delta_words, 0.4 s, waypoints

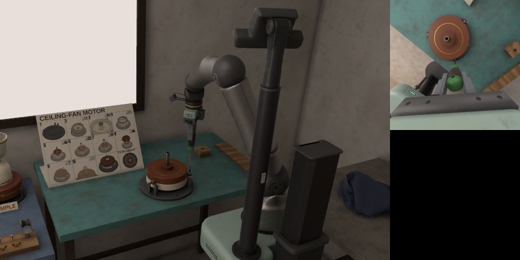R 31 700 1500, 1 100 0, 24 0 97, 32. Camera 1748, 3 41 91, 100 -6 0

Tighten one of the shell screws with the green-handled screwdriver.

R right 2 near 1 ccw 54 close 32
